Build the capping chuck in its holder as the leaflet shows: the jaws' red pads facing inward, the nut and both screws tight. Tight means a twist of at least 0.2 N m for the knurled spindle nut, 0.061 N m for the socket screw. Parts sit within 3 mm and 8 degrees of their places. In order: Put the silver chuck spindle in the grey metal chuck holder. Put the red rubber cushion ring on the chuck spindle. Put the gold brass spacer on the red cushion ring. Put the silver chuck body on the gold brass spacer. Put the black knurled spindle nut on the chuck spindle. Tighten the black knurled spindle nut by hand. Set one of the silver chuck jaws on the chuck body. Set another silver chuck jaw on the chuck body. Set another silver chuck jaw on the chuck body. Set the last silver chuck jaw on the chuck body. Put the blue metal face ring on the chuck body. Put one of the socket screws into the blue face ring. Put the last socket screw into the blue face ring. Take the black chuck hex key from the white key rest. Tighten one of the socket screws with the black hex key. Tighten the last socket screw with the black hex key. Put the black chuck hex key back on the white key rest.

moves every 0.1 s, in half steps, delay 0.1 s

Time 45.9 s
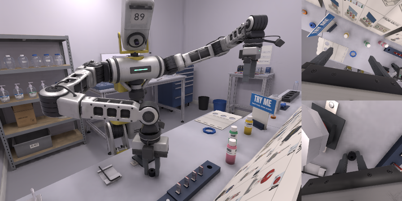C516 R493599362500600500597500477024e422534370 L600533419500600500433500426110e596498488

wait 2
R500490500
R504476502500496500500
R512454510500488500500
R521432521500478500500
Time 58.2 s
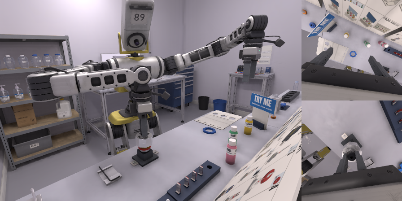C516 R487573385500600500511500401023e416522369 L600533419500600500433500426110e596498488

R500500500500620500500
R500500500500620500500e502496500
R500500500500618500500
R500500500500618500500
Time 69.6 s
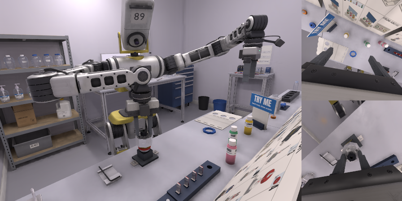C516 R487574385500600500589500545036e416523369 L600533419500600500433500426110e596498488

R500500500500382500500e500496500
R500500500500382500500
R500500500500390500500
R500500500500430500500
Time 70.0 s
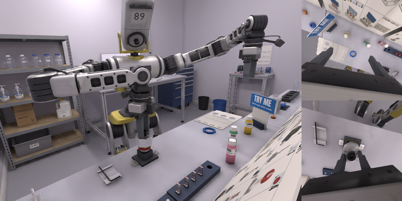C516 R487574385500600500522500597036e416523369 L600533419500600500433500426110e596498488

hold
R500500500500496500500
hold
hold
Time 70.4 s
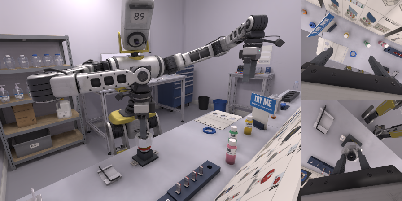C516 R487574385500600500502500600036e416523369 L600533419500600500433500426110e596498488

R500500500500502500464
hold
R500500500500500500500
hold
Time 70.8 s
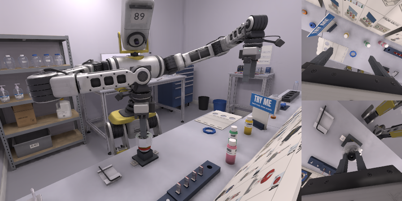C516 R487574385500600500502500600023e416523369 L600533419500600500433500426110e596498488

R500500500500508500500
R500500500500548500500
R500500500500592500500
R500500500500614500500e500494500 Le498500500
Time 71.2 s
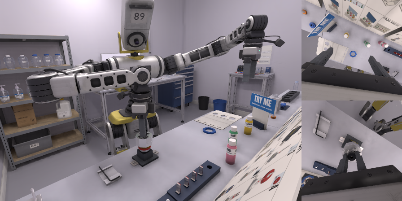C516 R487574385500600500537500593023e416523369 L600533419500600500433500426110e596498488

R500500500500618500500
R500500500500618500500
R500500500500618500500
R500500500500620500500
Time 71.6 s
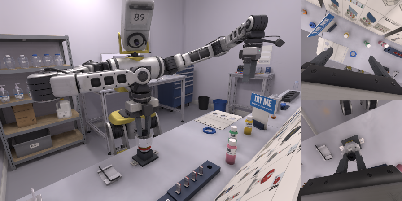C516 R487574384500600500595500531023e416523369 L600533419500600500433500426110e596498488

R500500500500620500500
R500500500500618500500e500498500
R500500500502618500500
R500500500502618498500
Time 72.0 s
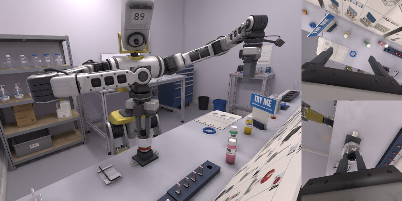C516 R487574384500600500584500446023e416523369 L600532419500600500433500426110e596497488

R500500500500618500500e498494498
R500500500500618500500
R500500500500620500500
R500500500500620500500
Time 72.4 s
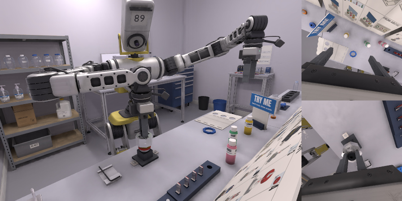C516 R486574384500600500511500401023e416522369 L600533419500600500433500426110e595498488

R500500500500618500500
R500500500500618500500
R500500500500618500500
R500500500500618500500
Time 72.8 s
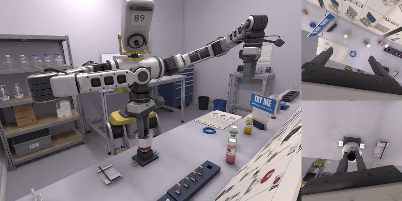C516 R486574385500600500430500429023e416523369 L600533419500600500433500426110e595498488

R500500500500618500500e498496500
R500500500500618500500
R500500500500620500500
R500500500500620500500
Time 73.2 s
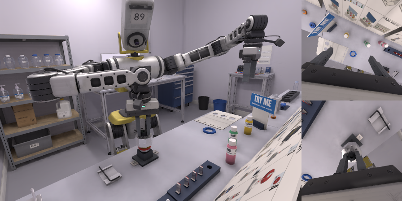C516 R486574385500600500400500498023e416522369 L600533419500600500433500426110e596497488

R500500500500618500500
R500500500500618500500e502494500
R500500500500610500500
R500500500500570500500
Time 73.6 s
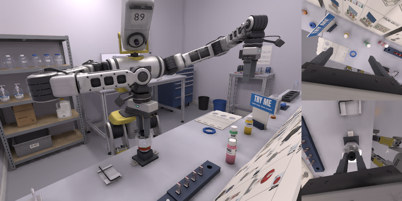C516 R487574385500600500442500582023e416522369 L600533419500600500433500426110e596498488

hold
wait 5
R500500502
hold
hold
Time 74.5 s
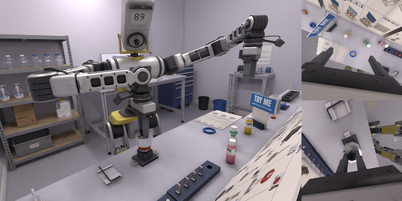C516 R487574385500600500451500587023e416522369 L600533419500600500433500426110e596498488

R498500502500502500513
hold
R500500500500500500500
hold
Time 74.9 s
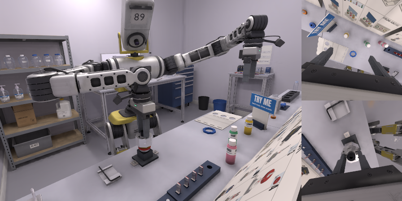C516 R486574385500600500452500588036e416522369 L600533419500600500433500426110e596498488

R500500500500474500500
R500500500500428500500
R500500500500398500500
R500500500500388500500
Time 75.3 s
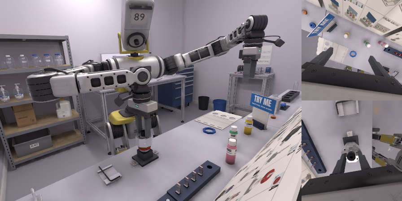C516 R486574385500600500425500566036e416523369 L600533419500600500433500426110e596498488

R500500500500386500500
R500500500500386500500e500496500
R500500500500386500500
R500498500500384500500
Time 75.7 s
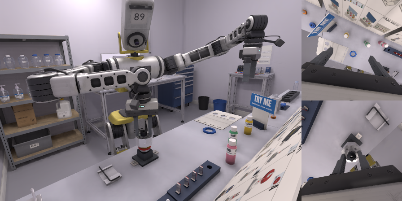C516 R486574385500600500401500487036e416523369 L600532419500600500433500426110e596497488

R500500500500384500500
R500500500500386500500
R500500500500386500500
R500500500500386500500e500496500
